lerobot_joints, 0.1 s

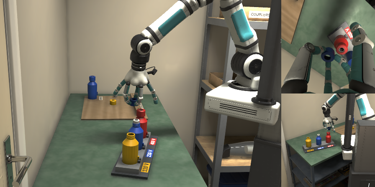R joints -47 20 111 -16 48 -54, 438 331 188, 17 -11 -98, -35 92 -17, 33, tips 0 -24 146, 90 -29 145, 15 20 146, -14 20 146, -94 -30 144. Torso joints 728. Base. Camera -265 1391 581, 51 -81 -27, -84 -55 4
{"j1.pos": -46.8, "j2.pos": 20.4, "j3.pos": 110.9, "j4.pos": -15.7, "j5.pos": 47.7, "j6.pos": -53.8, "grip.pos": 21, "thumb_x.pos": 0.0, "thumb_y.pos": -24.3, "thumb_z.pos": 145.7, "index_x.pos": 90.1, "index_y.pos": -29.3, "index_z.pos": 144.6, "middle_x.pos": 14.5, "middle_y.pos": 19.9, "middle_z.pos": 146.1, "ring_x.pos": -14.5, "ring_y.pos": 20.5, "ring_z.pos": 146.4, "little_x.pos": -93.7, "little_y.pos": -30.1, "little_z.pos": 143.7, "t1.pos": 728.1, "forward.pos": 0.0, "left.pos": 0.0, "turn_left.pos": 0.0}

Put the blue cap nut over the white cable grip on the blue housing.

{"j1.pos": -53.7, "j2.pos": 21.3, "j3.pos": 108.1, "j4.pos": -14.5, "j5.pos": 50.9, "j6.pos": -48.6, "grip.pos": 12, "thumb_x.pos": 0.0, "thumb_y.pos": -5.3, "thumb_z.pos": 135.7, "index_x.pos": 89.5, "index_y.pos": -29.3, "index_z.pos": 145.4, "middle_x.pos": 3.0, "middle_y.pos": 5.3, "middle_z.pos": 136.5, "ring_x.pos": -3.0, "ring_y.pos": 4.7, "ring_z.pos": 136.0, "little_x.pos": -93.5, "little_y.pos": -30.0, "little_z.pos": 143.8, "t1.pos": 728.1, "forward.pos": 0.0, "left.pos": 0.0, "turn_left.pos": 0.0}
